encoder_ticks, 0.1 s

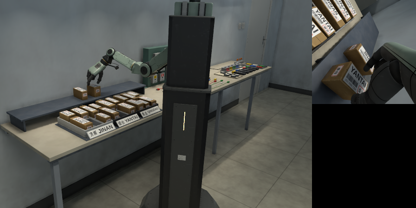R joints -65 46 61 34 -80 -90, 295 728 100, 23 36 -90, -85 52 -1, 43, tips 20 13 149, 19 99 150, 8 52 90, -13 49 79. Torso joints 673. Base. Camera -1602 -93 666, 93 17 -34, 19 -98 3
1308,2576,2744,2438,1134,1029,43,20,13,149,19,99,150,8,52,90,-13,49,79,673,0,0,2048

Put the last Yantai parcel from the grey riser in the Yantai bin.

1310,2568,2725,2446,1157,1007,42,19,14,149,19,98,150,8,52,89,-13,49,79,673,0,0,2048
